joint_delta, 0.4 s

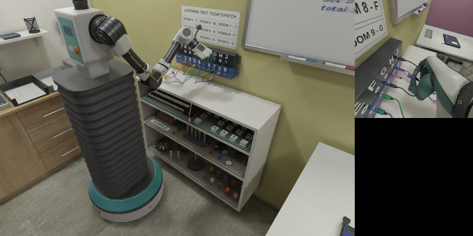R joints 27 4 101 -36 -101 84, 517 -362 1050, 44 -3 -90, -4 -100 2, 0, tips 18 36 106, 19 55 108, 6 45 62, -10 43 56, -22 42 50. Torso joints 413. Base. Camera -524 -1075 1549, 59 56 -58, 67 -74 -3

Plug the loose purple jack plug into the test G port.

R529477435496529504500t502509496i502492495m500500500r500500500l500500500 B500500500
